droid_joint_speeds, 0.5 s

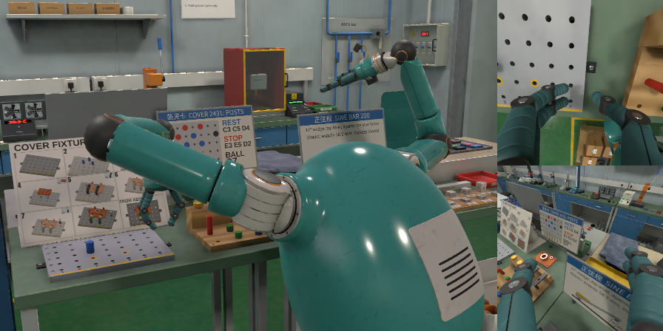R joints 31 89 70 113 96 -96 102, 405 -424 403, 88 21 -42, 28 -96 11, 126, tips 0 -75 146, 12 74 147, -12 74 147. L joints 135 69 -98 105 -71 81 -49, 499 178 81, 0 3 -100, -33 -94 -3, 33, tips 0 26 145, 12 -25 146, -12 -25 147. Torso joints 379. Base. Camera -642 956 547, 70 -67 -23, -70 -72 -1

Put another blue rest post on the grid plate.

[0.00, 0.00, 0.00, 0.00, 0.00, 0.00, 0.00, 0.00, 0.000, 0.000, 0.000, 0.000, 0.000, 0.000, 0.000, 0.000, 0.000, 0.12, -0.43, 0.09, 0.21, 0.08, -0.13, 0.64, 0.73, 0.000, 0.000, 0.000, 0.000, 0.000, 0.000, 0.000, 0.000, 0.000, 0.000, 0.000, 0.000, 0.000]
